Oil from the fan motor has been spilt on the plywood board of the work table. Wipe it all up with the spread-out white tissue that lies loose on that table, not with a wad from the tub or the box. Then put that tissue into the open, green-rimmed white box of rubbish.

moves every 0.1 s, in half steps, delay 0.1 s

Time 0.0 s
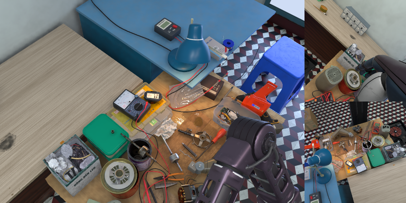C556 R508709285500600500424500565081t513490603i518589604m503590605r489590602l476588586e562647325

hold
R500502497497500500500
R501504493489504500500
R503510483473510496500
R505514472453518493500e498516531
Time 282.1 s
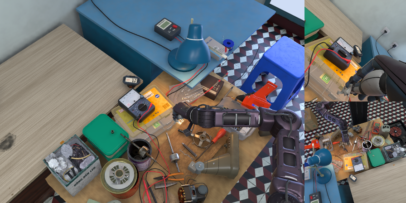C556 R534761404491599513436484575000t512539605i521542606m502541606r490539602l477540592e622717373

R405470446501484504500
R405470446501484504500
R403472445501484504500e418494507
R403476447501484504500
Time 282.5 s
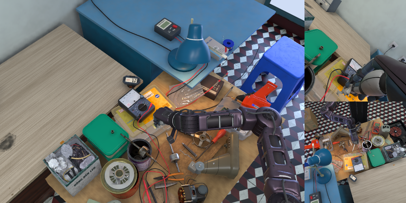C556 R514755393487598513428482567000t512540605i521542606m502541606r490539602l477540592e607718376

R402478449501484504500
R400482450503486506500
R399484452504488507500
R398488453504490507500
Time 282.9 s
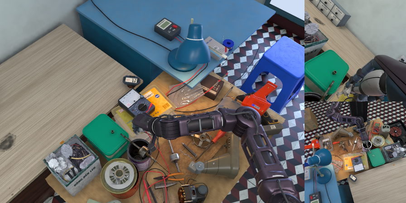C556 R494751383483598513422479559000t512540605i521542606m502541606r490539602l477540592e589717376

R398490456504490507500e411496474
R396494457506490508500
R395496459506490508500
R395500459506492508500
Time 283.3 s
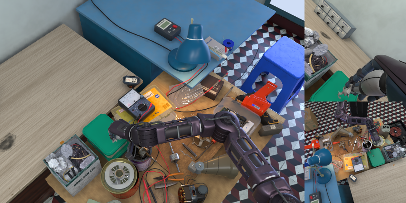C556 R473750375478596514419474553000t512540605i521542606m502541606r490539602l477540592e570717371

R395500459506492508500
R401506462506490508500
R406512464506490508500
R435532475
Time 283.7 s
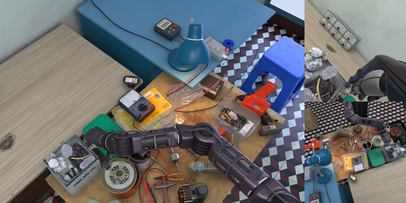C556 R451750367472595515417468547000t512540605i521542606m502541606r490539602l477540592e552719360

R463550486
R484564496e486528478
R493568499e490532482
R497564500e496532484
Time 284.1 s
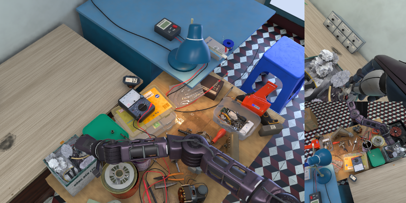C556 R444761365471594516417466545000t512540605i521542606m502541606r490539602l477540592e544723351

R499556499e497528486
R501534499
R501512499
hold
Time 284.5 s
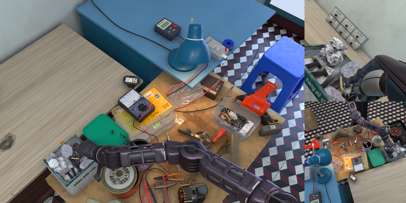C556 R444770365470594516417466545000t512540605i521542606m502541606r490539602l477540592e543728349

hold
hold
hold
hold
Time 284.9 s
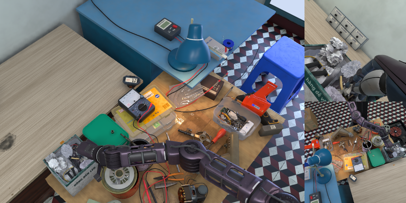C556 R444770365470594516417466545000t512540605i521542606m502541606r490539602l477540592e543728349

hold
hold
hold
hold
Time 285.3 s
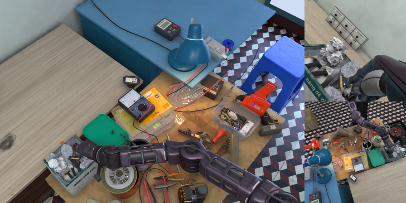C556 R444770365470594516417466545000t512540605i521542606m502541606r490539602l477540592e543728349

hold
hold
hold
hold
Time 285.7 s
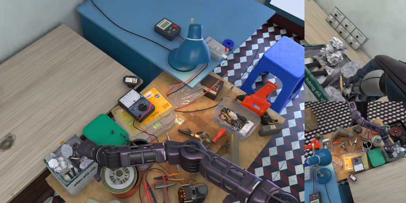C556 R444770365470594516417466545000t512540605i521542606m502541606r490539602l477540592e543728349

hold
hold
hold
Rt502514495i496490496m501496498r499502500l499502500
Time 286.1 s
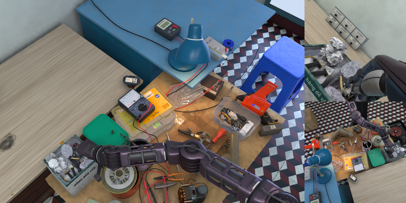C556 R444770365470594516417466545000t512540605i521542606m502541606r490539602l477540592e543728349

Rt501499499i498502500m500507500r499507501l497510502
Rt501479501i499517500m500521500r499521501l497520502
Rt502475500i499523499m500523500r500526500l500522500
Rt502473499i499523498m501519499l502516499
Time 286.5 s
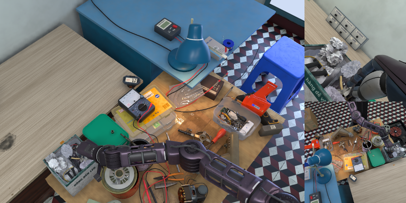C556 R444770365470594516417466545009t512530605i519550607m502554606r489552603l474554594e543728349

Rt500485499i499513499m501510499r501510499
Rt500488500r501504499l501507499
Rt500491500l501505499
hold
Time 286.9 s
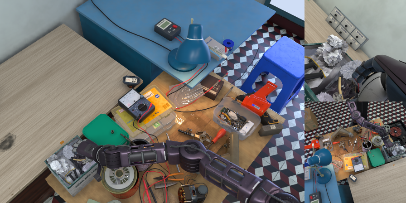C556 R444770365470594516417466545044t513512604i518568605m503568605r490567602l476568593e543728349

Rt500495499i500499500
R503490497t500494499i500502500m500503500r500503500l500503500
R508472497
R514454497t500492500i500506500m500505500r500506500l500503500
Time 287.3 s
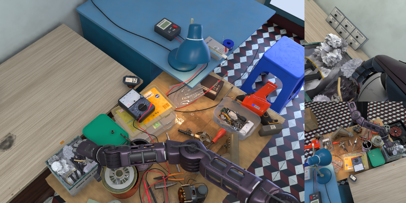C556 R444769365470594516417466545050t513506604i518569605m503569605r490569602l477572592e543728349

R517446497m500504500
R517444497t500497501i500506500m500505500r500506500l500503499
R516448496t500501501m500504500l500504499
R513458496i500502500
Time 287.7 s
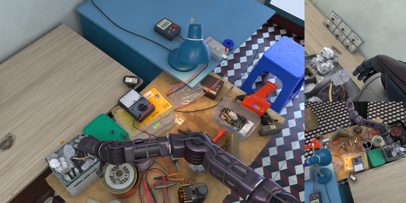C556 R447759365470594516418466545062t513500604i518575605m503575605r490575602l477575592e547724354

R507476496
Rl500501500
hold
hold
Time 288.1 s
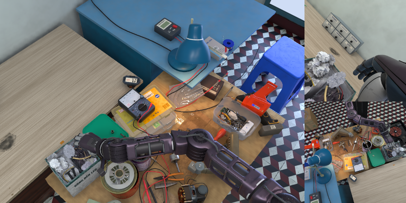C556 R448755365470594516417466545062t513502605i518576605m503576605r490577602l477578591e548722356

R523498508500502500500t500501500i500499500m500499500r500499500l500499500
R547496521500504500500t500506500i500496500m500498500r500496500l500497501e543496536
R574496536499508499500t500504500m500496500
R591494544499510499500t500502500i500499500m500499500r500495500l500497500
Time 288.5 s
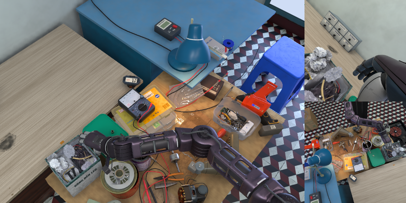C556 R454754367470594517418466547057t513505605i518574605m503575605r490574602l477574592e552722359

R601494548499512499500t500507500i500496500m500497500l500498500
R602494550500512497500t500504500i500495500m500495500r500495500l500498499
R602496550500512497500t500504500l499501499e594490541
R604496551499512499500t500504500i500495500m500495500r500495500l499502498
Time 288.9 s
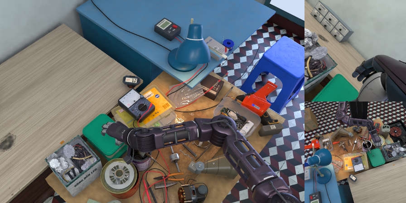C556 R474753378473594519422467553047t513510605i518569605m503570605r490569602l478568593e569722369

R604500554497512497500i500496500m500495500
R602506555499512496500t500504500i500495500m500495500r500495500l500496498
R601514557501510499500t500504500i500495500m500495500r500496500l500498499
R595518557503508503500t500504500i500495500m500495500r500495500l500495500
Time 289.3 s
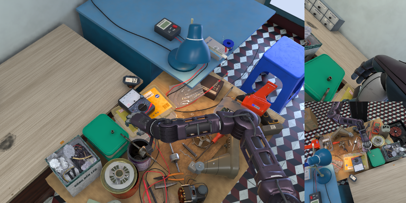C556 R495754389475595520427468560038t513514605i518564605m503564605r490564602l477567592e588721375

R594524558504508504500t500504500i500495500m500495500r500495500l500494500
R593532560506508506500t500505500i500495500m500495500r500495500e593498496
R590538560506506506500t500505500i500495500m500495500r500496500l500495500
R587540563507506507500t500505500i500495500m500495500r500496500l500495500
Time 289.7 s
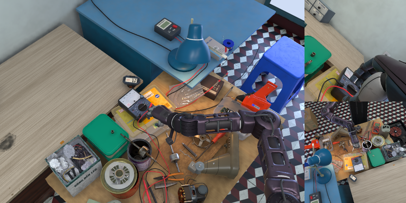C556 R514760401473593525431464563026t513519605i518558605m503558605r490558602l477561591e608722376

R587544563507506507500t500505500i500495500m500495500r500496500l500495500
R584544563507506507500t500505500i500494500m500495500r500496500l500495500
R584546563507506507500t500506500i500495500m500495500r500496500l500495500
R579550560507506507500t500506500i500495500m500495500r500496500l500495500
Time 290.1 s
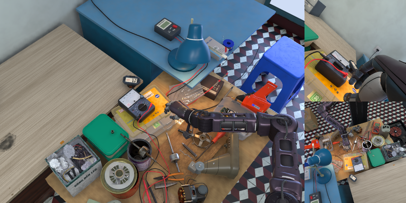C556 R531768414470590530436457563014t513525605i518551606m503552605r490553602l477555592e623723373

R560556550506506506500t500506500m500496500r500496500l500495500
R536560538t500505498i500496499m500498499r500492500l500492500
R514564525t500505500i500495500m500495500r500496500l500496500
R503564520t499505500i500495500m500495500r500495500l500495500
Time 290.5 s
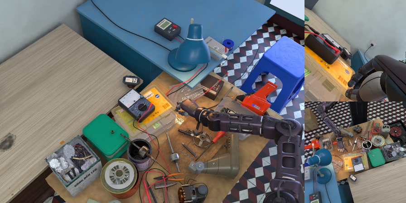C556 R542780424468588534439453564002t513532604i518546605m503548605r490547602l477547592e628726370

R496558516t499503500r500496500
R490548513t500502499i500496499m500499500
R489530511t501508497i499494498m500498499e477520500
R489512509t502513495i499492497m500497498e480508503
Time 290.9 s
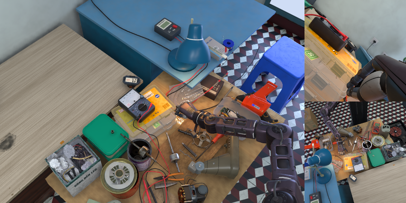C556 R541791428468589534439453564000t512534604i518543606m503543605r490542602l477544592e624734369

R487500507t501512496m500497499e483504503
R487498507t501504499i500497499m500499500e486502503
R487498510
R486498509
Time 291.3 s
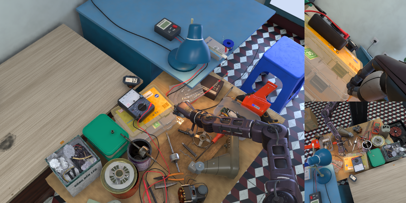C556 R539792430468588534439453564000t512536604i518543606m503542605r490542602l477544592e620735370

R486498509t501503499
R486498509
R487498510
R487498510
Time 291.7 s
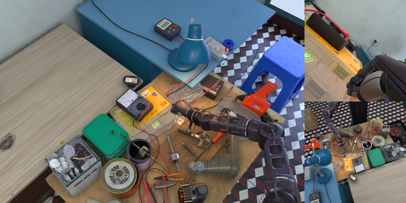C556 R536792432468588534439453564000t512536604i518543606m503542605r490542602l477544592e617735371

R487498510
R487498507
R490498504
hold
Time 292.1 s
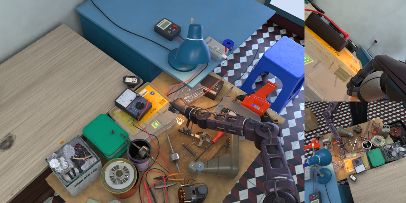C556 R534792434468588534439453564000t512536604i518543606m503542605r490542602l477544592e614736371

hold
hold
R504482493
R510466487501500501500
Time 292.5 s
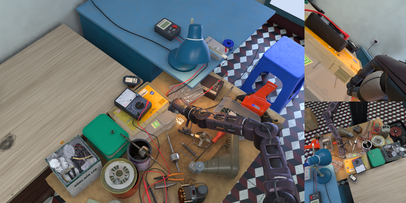C556 R534792434468588534439453564000t512536604i518543606m503542605r490542602l477544592e613736371

R508454486503502503500t501502499i500499499m500501500r500502500l500501500
R501450487506504506500t500497500i500503500m500504500r500505500l500505500
R484446493514508511500t500492500i500508500m500508500r500509500l500507500
R472442498523514517500t500494501i500506500r500507500l500507500
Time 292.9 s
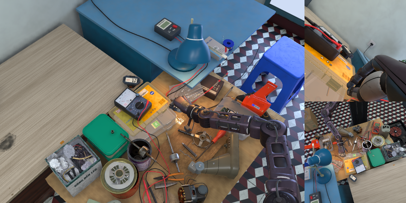C556 R535783432466586537442450564000t512534604i518544606m503544605r490545602l477547592e618732372

R462440499526516519500t501490501i499510500m500510501r500508500l500508500e487520496
R460440500526516522500t501495500i499505500m500505500e477520497
R462444499524514521500t500492500i500508500m500508500r500508500l500508500
R470454499520512517500l500506500
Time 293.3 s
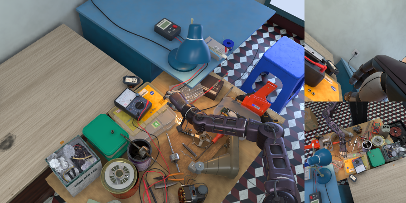C556 R527771433460573555456432559016t513525605i517554606m503554605r490554602l477555592e616735371

R482474499513508510500i500504500
R493490499
hold
hold
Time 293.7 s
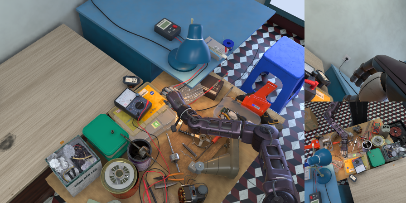C556 R524766433459567562463426556026t512520605i518558606m503559605r490559602l477560592e613738370

hold
Rt504501500i500504500m500501500
Rt524512498i501516500m500511503r499505501l500501500
Rt540529487i503542492m500535502r498520502l498508500
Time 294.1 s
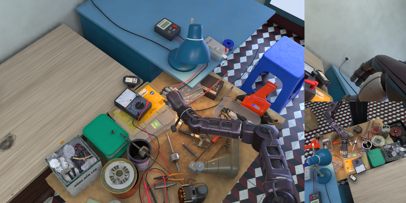C556 R524766433459567562463426556027t515521605i518561606m503560605r490559602l477561592e613738370

Rt539544473i504549483m500550494r497539497l495519497
Rt517551464i504541478m501554479r497548486l492532487
Rt494542468r498540479l493532482
Rt487525481i501509491m501517486l496520487
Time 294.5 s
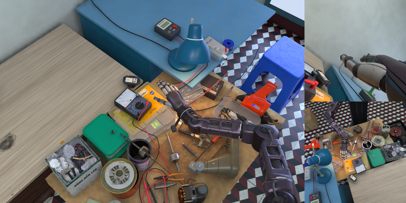C556 R524766433459567562463426556033t560571574i522614588m503618596r486605596l470587585e613738370

Rt493508494i500504495m500506493r499510491l499507494
Rt495502500m500503497r499504496l499504495
R499498499t497501501
Rt498501500l499503497e500500503
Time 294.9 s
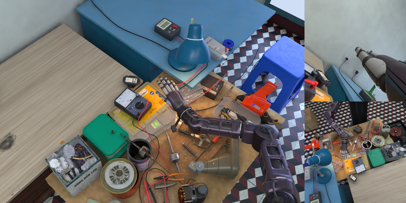C556 R524766433459567562463426556026t548586563i522620581m504629586r485621583l467601573e613738370

hold
R500496497e504508504
Rt501500499e506512503
Re507516504
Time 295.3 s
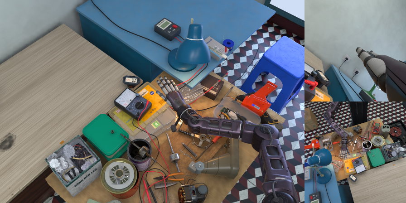C556 R524766433459567562463426556025t547587563i522620581m504629586r485621582l467603572e613738371

Rt499500500e506516506
Rt499500500e506518506
Re506520506
Re507522504
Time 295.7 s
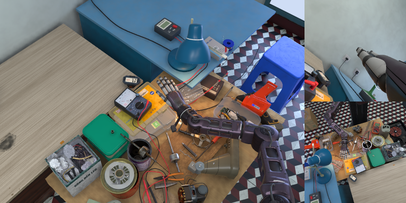C556 R524766433459567562463426556025t546587562i522620581m504629586r485621582l467603572e614742372

Re506522506
Re506524506
Re506526506
Re504528504
